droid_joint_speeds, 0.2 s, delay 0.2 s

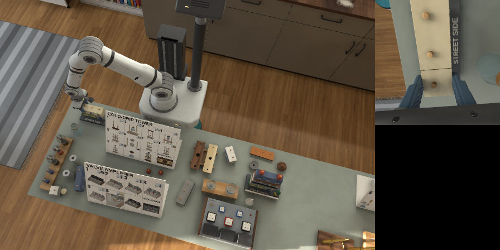R joints 77 41 115 0 24 14, 168 -466 862, 0 0 -100, 100 0 0, 43. Torso joints 562. Base. Camera 824 285 2474, -39 -7 -92, -24 97 3

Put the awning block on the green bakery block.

[0.00, -0.01, 0.01, 0.00, 0.00, 0.00, 0.47, 0.000, 0.000, 0.000, 0.00]
